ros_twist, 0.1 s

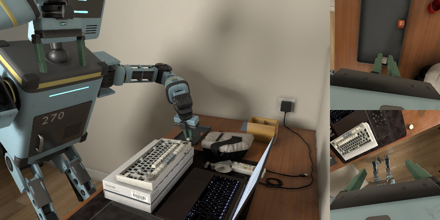R 400 -149 1216, 1 0 -100, 0 -100 0, 110. L 414 467 780, -4 30 -95, 99 11 0, 16. Base. Camera 1073 -561 1319, -59 75 -31, 79 61 -2

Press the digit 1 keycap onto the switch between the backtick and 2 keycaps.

right_twist: {linear: {x: 0.000, y: 0.000, z: 0.000}, angular: {x: 0.00, y: 0.00, z: 0.00}}
right_gripper: {position: 0.110}
left_twist: {linear: {x: 0.031, y: -0.046, z: 0.110}, angular: {x: -0.27, y: 0.27, z: -1.20}}
left_gripper: {position: 0.014}
cmd_vel: {linear: {x: 0.000, y: 0.000}, angular: {z: 0.00}}
